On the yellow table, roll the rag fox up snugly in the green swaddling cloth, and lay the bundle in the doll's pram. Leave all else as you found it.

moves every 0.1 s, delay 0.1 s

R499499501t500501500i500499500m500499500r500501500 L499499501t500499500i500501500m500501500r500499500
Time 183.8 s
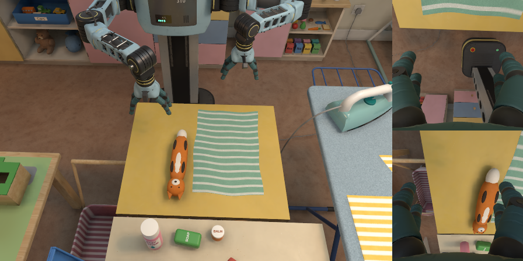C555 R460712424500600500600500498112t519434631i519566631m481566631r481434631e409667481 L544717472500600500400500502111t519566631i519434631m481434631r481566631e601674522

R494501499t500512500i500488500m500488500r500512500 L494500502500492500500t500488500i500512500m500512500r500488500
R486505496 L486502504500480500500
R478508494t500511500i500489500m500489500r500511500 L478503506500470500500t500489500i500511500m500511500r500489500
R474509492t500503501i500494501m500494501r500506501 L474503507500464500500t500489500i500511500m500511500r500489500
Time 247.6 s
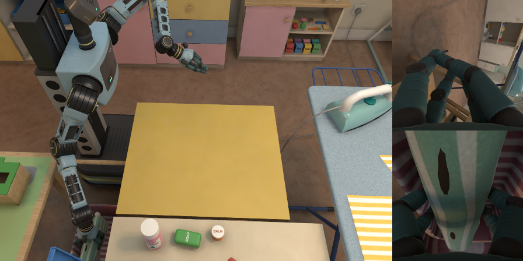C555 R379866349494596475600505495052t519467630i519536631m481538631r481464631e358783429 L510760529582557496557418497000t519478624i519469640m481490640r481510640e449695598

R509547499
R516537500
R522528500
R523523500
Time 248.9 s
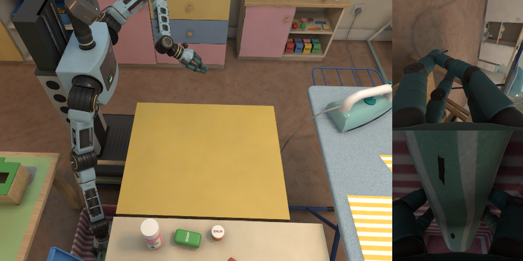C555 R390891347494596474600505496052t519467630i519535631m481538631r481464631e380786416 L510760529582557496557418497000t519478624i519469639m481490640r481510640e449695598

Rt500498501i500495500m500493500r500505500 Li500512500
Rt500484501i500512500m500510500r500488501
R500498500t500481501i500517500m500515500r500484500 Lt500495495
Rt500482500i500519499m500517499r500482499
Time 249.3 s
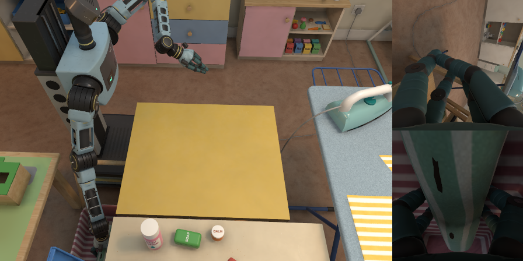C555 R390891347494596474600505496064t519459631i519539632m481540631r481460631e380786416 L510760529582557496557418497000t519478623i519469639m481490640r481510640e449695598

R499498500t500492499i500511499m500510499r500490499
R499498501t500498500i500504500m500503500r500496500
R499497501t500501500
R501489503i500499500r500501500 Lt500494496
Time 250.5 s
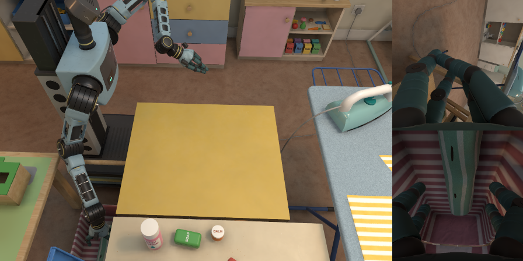C555 R391864353493596474600506495088t519448631i519552631m481552631r481448631e363786431 L510760529582557496557418497000t519478624i519469639m481490640r481510640e449695598

R499438513
R499438513501500500500
R499439513
R500452510
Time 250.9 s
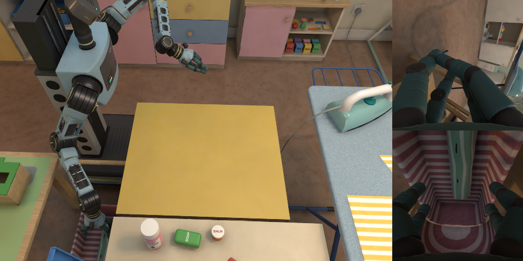C555 R390843358493596474600506495088t519448631i519552631m481552631r481448631e355783437 L510760529582557496557418497000t519478624i519469639m481490640r481510640e449695598

R500472506
Li500512498
L499499500t500494496
hold
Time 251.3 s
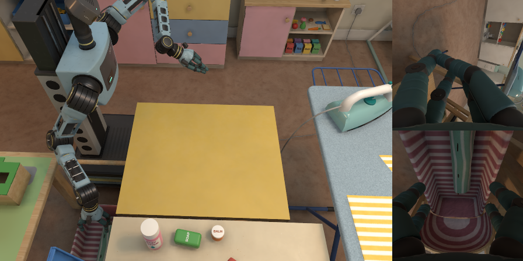C555 R390834360493596474600506496088t519448631i519552631m481552631r481448631e351781437 L510760529582557496557418497000t519478624i519469639m481490640r481510640e449695598

Lt500494495i500511499
hold
Li500512500
Lt500495495
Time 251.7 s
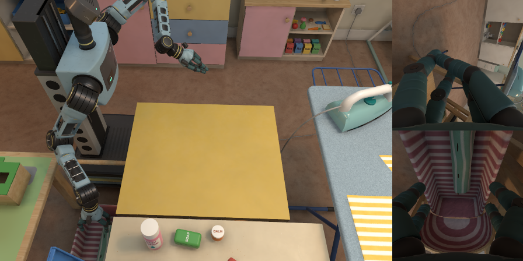C555 R391834360493596474600506495088t519448631i519552631m481552631r481448631e352781437 L510760529582557496557418497000t519478623i519469639m481490640r481510640e449695598

Li500512500
hold
hold
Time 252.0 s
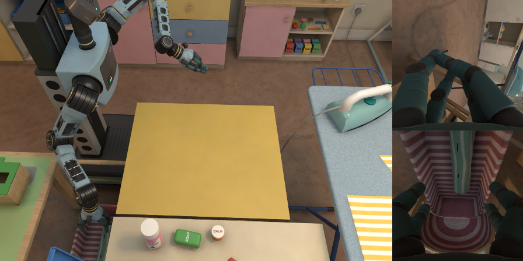C555 R391834360493596474600506496088t519448631i519552631m481552631r481448631e352781437 L510760529582557496557418497000t519478623i519469640m481490640r481510640e449695598

hold
hold
Li500512499
Lt500494496
hold
Li500511498
hold
Lt500494495i500511499
hold
hold
Lt500495495
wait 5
Lt500494496
Li500512499
hold
hold
hold
Lt500495495
Li500512500
Lt500495494
done
